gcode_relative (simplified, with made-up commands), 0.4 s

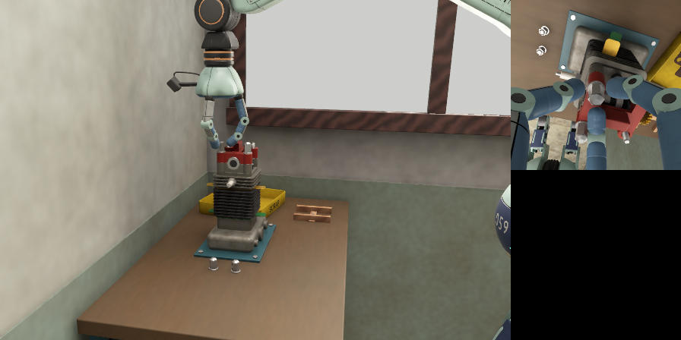R 617 -148 234, -1 -1 -100, -40 -92 1, 24, tips 0 -20 146, 18 9 146, -17 11 146. Base. Camera 520 792 411, 2 -97 -25, -100 -3 1

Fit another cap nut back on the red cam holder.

G91 G1 X-0.8 Y1.5 Z21.1 A0.0 B0.0 C1.0 S24.0
M100 (middle) 0.6 -1.1 0.6
